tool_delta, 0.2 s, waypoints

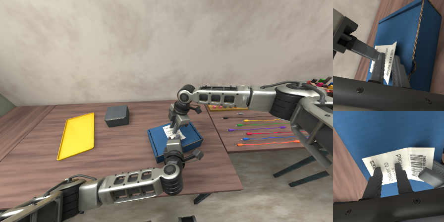R 35 453 344, -21 98 -6, 36 3 -93, 25. L 54 446 280, 19 43 88, 19 87 -46, 14. Base. Camera 539, 0 69 72, 100 0 0

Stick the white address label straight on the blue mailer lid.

R502501509499500500501 L502499497500500500501 B500500500
